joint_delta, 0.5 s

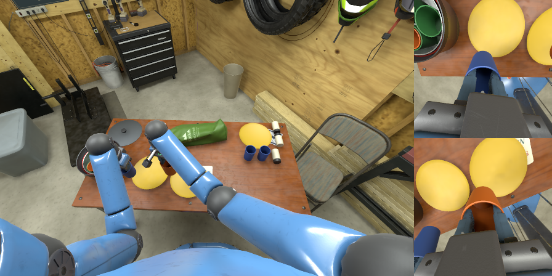R joints -44 35 71 0 -106 63, 477 170 231, 0 0 -100, -32 -95 0, 37. L joints 21 6 116 0 -113 -35, 450 352 235, 14 6 -99, -25 -96 -9, 26. Torso joints 784. Base. Head 0 54. Camera 101 -4 928, 59 0 -81, 0 -100 0

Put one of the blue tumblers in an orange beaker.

R500500501500500500503 L501500501500500500503 B540585524
